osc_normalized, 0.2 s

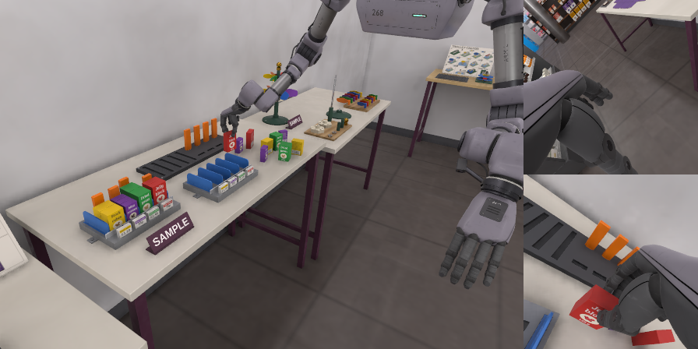R 219 -566 131, -1 -1 -100, 5 -100 1, 19, tips 14 27 124, 22 61 126, 5 62 125, -11 40 60, -27 38 55. L 487 386 220, 0 0 -100, -100 0 0, 96, tips 15 12 123, 26 -105 124, 5 -106 125, -16 -106 122, -40 -102 103. Base. Camera 1129 427 660, -66 -58 -47, -68 74 4

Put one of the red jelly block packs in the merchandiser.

[0.112, 0.220, 0.182, 0.006, 0.040, 0.057, 0.90, 0.000, 0.000, 0.000, 0.000, 0.000, 0.000, 0.000, 0.000, 0.000, 0.000, 0.003, -0.010, 0.000, 0.000, -0.006, 0.000, 0.000, 0.000, 0.000, 0.000, 0.000, -1.00, 0.000, 0.000, 0.000, 0.000, 0.000, 0.000, 0.000, 0.000, 0.000, 0.000, 0.000, 0.000, 0.000, 0.000, 0.000, 0.000, 0.000, 0.000]
